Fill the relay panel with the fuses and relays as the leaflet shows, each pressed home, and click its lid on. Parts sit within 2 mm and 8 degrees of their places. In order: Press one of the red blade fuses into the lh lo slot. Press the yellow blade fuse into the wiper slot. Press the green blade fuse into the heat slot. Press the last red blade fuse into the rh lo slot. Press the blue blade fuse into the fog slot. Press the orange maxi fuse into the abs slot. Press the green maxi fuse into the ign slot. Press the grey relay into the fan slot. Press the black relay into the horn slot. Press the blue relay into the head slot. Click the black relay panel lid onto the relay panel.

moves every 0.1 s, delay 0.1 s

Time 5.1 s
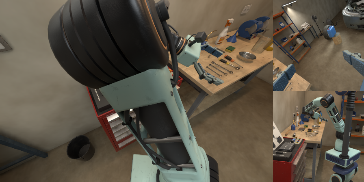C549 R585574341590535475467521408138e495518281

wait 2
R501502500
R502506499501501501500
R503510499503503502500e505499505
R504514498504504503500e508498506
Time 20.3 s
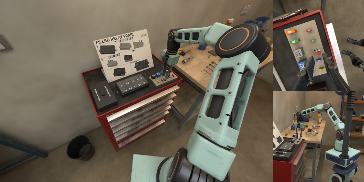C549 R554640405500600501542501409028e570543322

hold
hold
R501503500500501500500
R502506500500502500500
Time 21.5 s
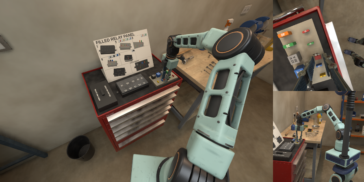C549 R555648405500600501540501408028e571546324

hold
R500502500
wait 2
R500502500500500500472
R500501500
R500501501500500500500
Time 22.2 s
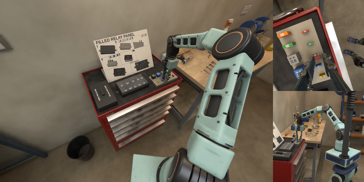C549 R555648405500600501540501408019e571546324

hold
hold
hold
hold
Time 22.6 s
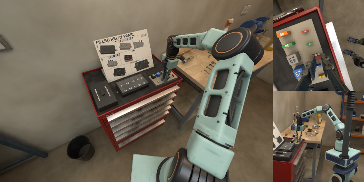C549 R555648405500600501540501408018e571546324

R500492500
R500485500500499500500
R501485500500496500500
R502490500500492500500
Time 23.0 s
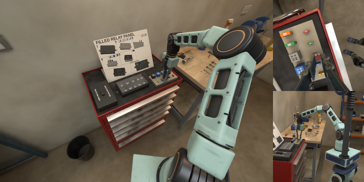C549 R555643405500600501544501410018e571544323

R503495500500487500500
R503497500500483500500
R503499500500482499500
R503500500500482499500
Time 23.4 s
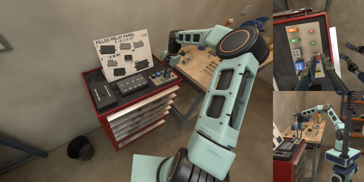C549 R556641405500600501562501421018e572545322

R503501500500482500500
R503501500500482500500
R502500500500482500500
R502500499500481500500
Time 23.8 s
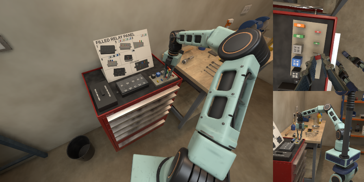C549 R557642405500600501581500441018e574546322

R502501500500482500500
R502501500500482500500
R503501500500482500500
R503501500500482500500
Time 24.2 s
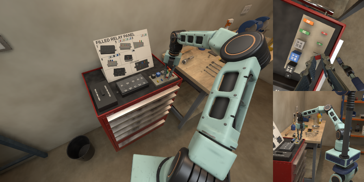C549 R558642405500600501594500466018e577548322

R503501500500483499500
R502501500501483499500
R501502500501482500500
R502503499500483500500
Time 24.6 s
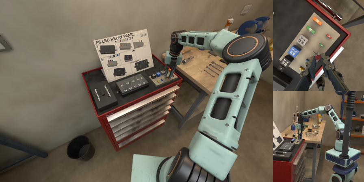C549 R559643405500600502600500492018e579549321

R502506500500488500500
R501508500500493500500
hold
hold
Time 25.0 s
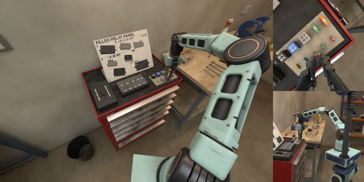C549 R560645405500600501600500505018e580551322

R500500500500500500500
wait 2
R499503502
R499505502
R499506502
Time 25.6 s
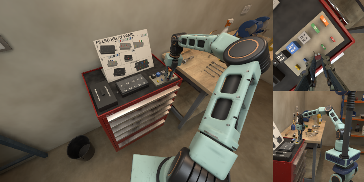C549 R559646406500600501600500505018e580552322

R500504501
R500503500
R500502500500500500510
hold
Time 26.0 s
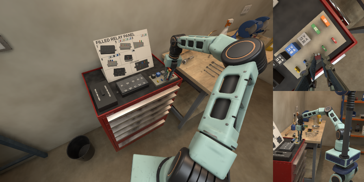C549 R559648406500600501600500505020e580552323

hold
hold
hold
hold
R500493500504500500500
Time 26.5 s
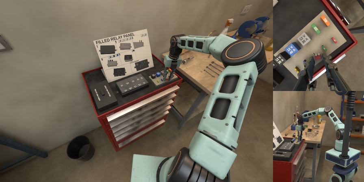C549 R559648406500600501600500505028e580552323

R500487500508500500500
R500484500514500501500
R500487501518501501500
R501489500519500501500
